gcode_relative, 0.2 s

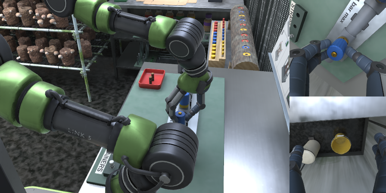R 624 -271 87, 0 0 -100, 100 0 0, 126, tips 0 -75 146, 12 74 147, -12 74 147. L 682 54 118, -27 -15 -95, 83 46 -31, 25, tips 0 22 145, 12 -20 147, -12 -20 147. Base. Camera 728 -549 617, -20 79 -58, 98 21 -4

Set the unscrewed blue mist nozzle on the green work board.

T2 G91 G1 X0.0 Y0.0 Z0.0 A0.0 B0.0 C0.0 S7.9
T2 M100 (thumb) 0.0 -8.8 -3.1
T2 M100 (index) 0.0 6.2 -2.2
T2 M100 (middle) 0.0 6.5 -2.7
